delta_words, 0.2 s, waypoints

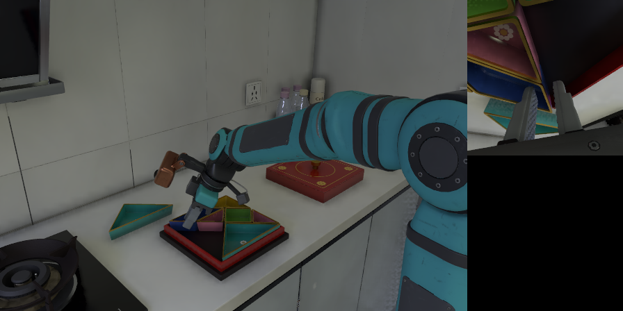R -109 538 851, -47 88 8, -1 8 -100, 20. Camera 587, 0 39 92, 100 0 0

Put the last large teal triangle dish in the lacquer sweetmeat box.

R right 18 up 38 near 3 tipaway 0
